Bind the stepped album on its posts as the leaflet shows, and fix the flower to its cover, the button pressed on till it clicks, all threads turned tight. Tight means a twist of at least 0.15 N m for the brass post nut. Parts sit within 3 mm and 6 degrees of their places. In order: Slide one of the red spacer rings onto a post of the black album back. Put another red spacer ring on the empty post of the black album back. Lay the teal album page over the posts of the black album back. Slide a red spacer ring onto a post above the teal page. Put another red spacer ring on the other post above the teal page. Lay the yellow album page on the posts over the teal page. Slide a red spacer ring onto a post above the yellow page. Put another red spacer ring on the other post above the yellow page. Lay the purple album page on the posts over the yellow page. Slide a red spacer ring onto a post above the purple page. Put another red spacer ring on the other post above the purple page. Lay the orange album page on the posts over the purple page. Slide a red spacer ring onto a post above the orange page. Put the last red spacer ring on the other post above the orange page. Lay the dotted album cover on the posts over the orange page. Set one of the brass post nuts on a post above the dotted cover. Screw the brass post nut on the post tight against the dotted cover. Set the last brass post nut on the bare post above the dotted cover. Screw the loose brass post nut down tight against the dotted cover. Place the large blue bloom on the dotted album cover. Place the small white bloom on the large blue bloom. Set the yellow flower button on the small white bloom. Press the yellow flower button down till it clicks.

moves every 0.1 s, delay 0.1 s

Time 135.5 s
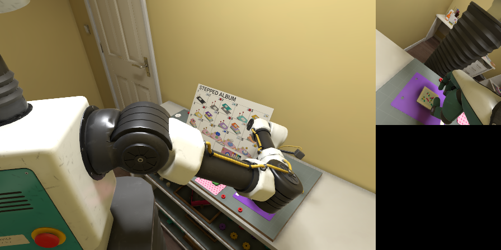C534 R548682391500600499428500430010t518529606i518564607m506543574r490540566l478539560e537615339

hold
R499500500t499491500i499509500
R499503500t497484505i497517505
R499505500
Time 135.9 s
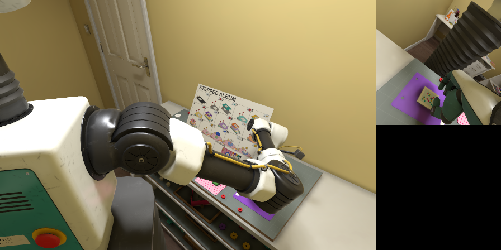C534 R548682391500600499429500430017t517524606i517569607m506543574r490540566l478539560e536615339

R500507499t498491503
R500509499t499497501
R499511500501501500500
R499510500
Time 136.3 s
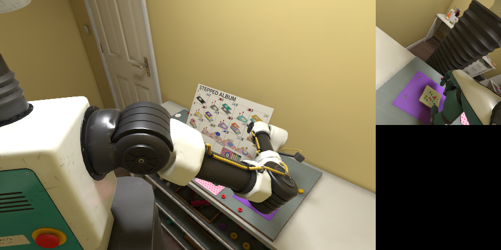C534 R548686390500600499428499430035t515512611i515581612m506543574r490540566l478539560e534618341

R499509500
R499507499
R499506499
R499504500
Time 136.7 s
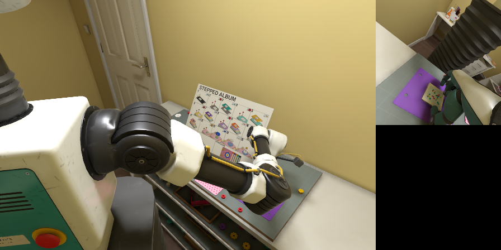C534 R548690391500600500428500431035t515512611i515581612m506543574r490540566l478539560e532620342

R498503500
R499502500
R499502499
R499501500
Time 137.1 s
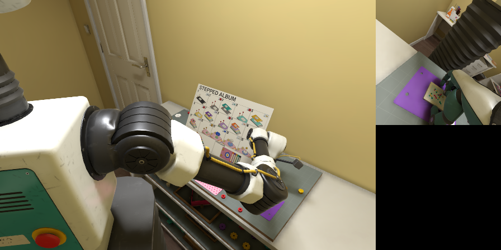C534 R548692391500600500428500431035t515512611i515581612m506543574r490540566l478539560e530621343

R499501499
hold
hold
R499501499t501505496i501495496
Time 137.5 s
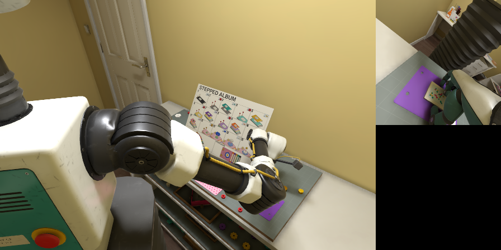C534 R548693391500600500428500431035t515512611i515581612m506543574r490540566l478539560e530621343

R499502499
R499502500
R499500500i500501500
Rt500501500i500499500r500500499
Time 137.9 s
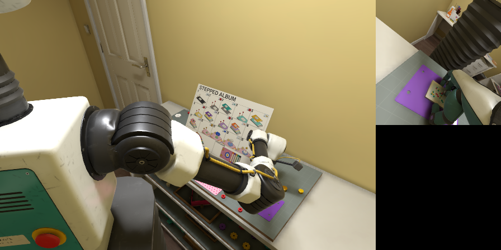C534 R548694391500600500428500431029t516517607i516578608m506543574r490540566l478539560e530622344

Rt500503500i500496500m500500497r500500497l501501498
Rt500505500i500494499
Ri501495499m500500497r500500497l501501497
Rt501508498i501493498m500500497r500500497
Rm500500497r500500497l500500498
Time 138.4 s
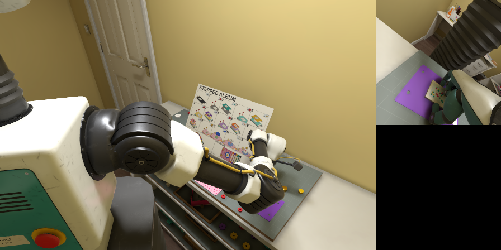C534 R548694391500600500428500431027t516518607i516576608m506543571r490540563l479540557e529622344

Rt501507498i501493498m500500497r500500497l500500498
R499496499m500500497r500500497l500500498
R499490499
R499480500m500500497r500501498l500501498
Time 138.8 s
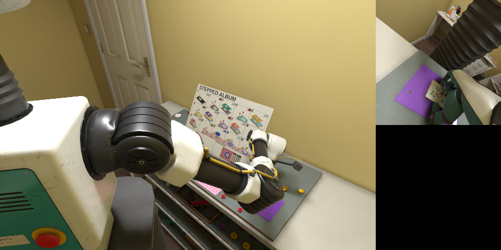C534 R548694391500600500428500431026t516518607i516576607m507543567r490540559l479540554e530621343

R499471499
R499466499
R499466499m500501498r500501499l500501498
R499471500500500500500
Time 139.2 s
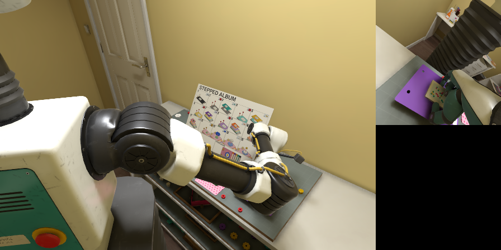C534 R548684390500600500428500431026t516518607i516576607m507543564r490541558l478541553e536616339

R499478500
R499486500m500501499r499501499
hold
hold
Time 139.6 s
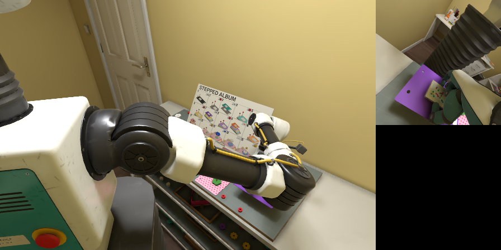C534 R548675391500600500428501431027t516518607i516576607m506545562r490542556l478542551e542609337

hold
B500503505
B501510519
B503518537
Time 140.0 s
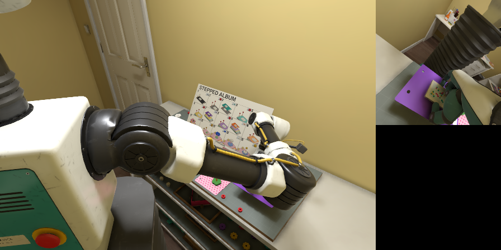C534 R548675391500600500428500430027t516518607i516576607m506545562r490542556l478542551e541609337

B504524549
B503526550
B503522542
B502513525
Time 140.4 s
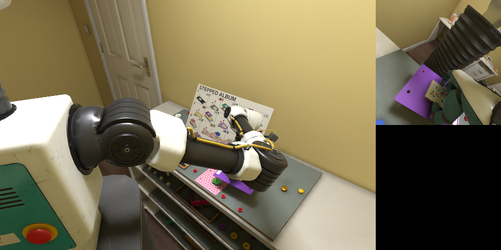C534 R525675409500600500439500421027t516518607i516576607m506545562r490542556l478542551e526609356

hold
hold
hold
hold
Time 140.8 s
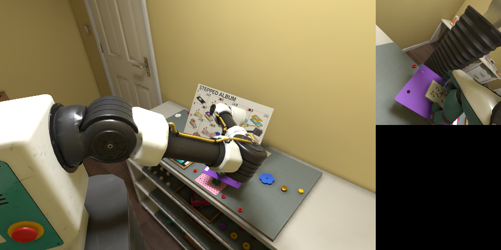C534 R522675411500600500441500419027t516518607i516576607m506545562r490542556l478542551e524609357

hold
hold
hold
hold
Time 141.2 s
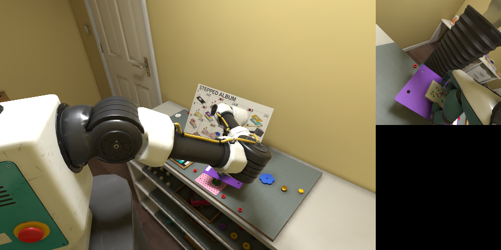C534 R521675411500600500441500419027t516518607i516576607m506545562r490542556l478542551e524609357

hold
R496498503500504500500
R491498507500508500500
R486498512500514500500
